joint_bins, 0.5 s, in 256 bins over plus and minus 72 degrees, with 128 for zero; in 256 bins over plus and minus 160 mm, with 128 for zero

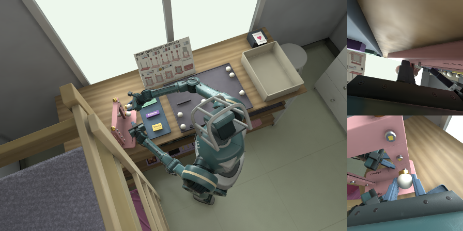R joints 67 24 -72 68 53 -46 20, 687 -88 170, 63 32 -71, 45 -90 0, 35. L joints 31 -12 -13 52 26 -29 147, 653 -30 37, 72 -48 -51, 55 83 0, 0. Torso joints 421. Base. Camera -21 467 1800, 22 -35 -91, -90 -43 -6

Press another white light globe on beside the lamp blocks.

125 122 127 116 130 135 120 3 128 128 128 128 128 128 128 1 128 128 128 128
